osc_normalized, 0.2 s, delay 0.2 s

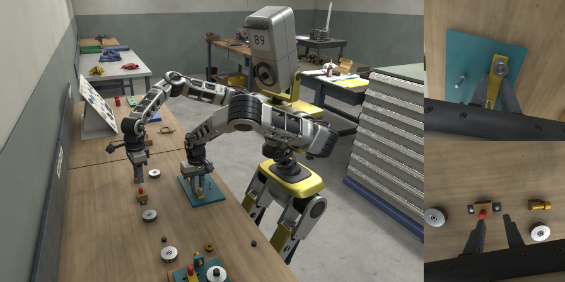R 538 -164 82, 0 0 -100, 0 -100 0, 32. L 351 -52 33, 0 0 -100, 99 -13 0, 22. Base. Camera 745 778 690, -43 -78 -44, -87 49 0

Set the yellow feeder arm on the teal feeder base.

[0.000, 0.000, 0.000, 0.000, 0.000, 0.000, 0.41, 0.000, 0.000, -0.021, 0.000, 0.000, 0.000, 1.00, 0.000, 0.000, 0.000]
